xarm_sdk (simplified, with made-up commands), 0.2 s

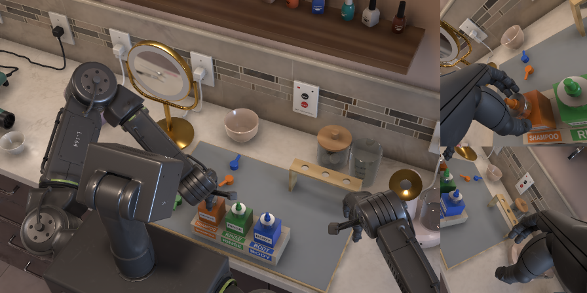R 393 -272 1134, 0 1 -100, 87 50 1, 46, tips 12 10 104, 20 68 105, 5 69 106, -8 34 55, -18 33 50. L 423 82 992, 0 0 -100, -92 -40 0, 44, tips 13 -11 105, 20 -67 105, 5 -68 105, -8 -34 56, -18 -33 50. Base. Camera -331 -415 2192, 57 34 -75, 46 -89 -6
right.set_servo_cartesian([393.0, -271.6, 1134.2, 179.7, -0.2, 119.8])
right.set_gripper_position(489)
right.move_thumb(12.2, 9.8, 104.5)
right.move_index(19.8, 68.5, 105.2)
right.move_middle(5.3, 69.0, 105.7)
right.move_ring(-8.2, 33.6, 55.4)
right.move_little(-17.9, 32.6, 50.0)
left.set_servo_cartesian([423.3, 82.3, 991.6, -180.0, -0.1, -66.5])
left.set_gripper_position(459)
left.move_thumb(12.7, -11.3, 104.6)
left.move_index(19.9, -67.2, 105.5)
left.move_middle(5.2, -67.7, 105.4)
left.move_ring(-7.8, -33.6, 55.5)
left.move_little(-17.6, -32.5, 49.7)
base.move(0.0, 0.0, 0.0)

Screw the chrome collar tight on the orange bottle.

right.set_servo_cartesian([392.8, -271.8, 1134.2, 179.7, -0.2, 119.8])
right.set_gripper_position(486)
right.move_thumb(12.3, 9.5, 104.5)
right.move_index(20.3, 68.6, 105.3)
right.move_middle(5.3, 69.3, 105.7)
right.move_little(-17.7, 32.7, 50.1)
left.set_servo_cartesian([422.7, 82.5, 992.2, -180.0, 0.0, -67.8])
left.set_gripper_position(353)
left.move_thumb(12.7, -16.2, 104.6)
left.move_index(19.9, -62.2, 105.5)
left.move_middle(5.2, -62.8, 105.4)
left.move_ring(-7.9, -33.6, 55.6)
left.move_little(-18.0, -33.2, 49.1)
base.move(0.1, -0.1, 0.0)
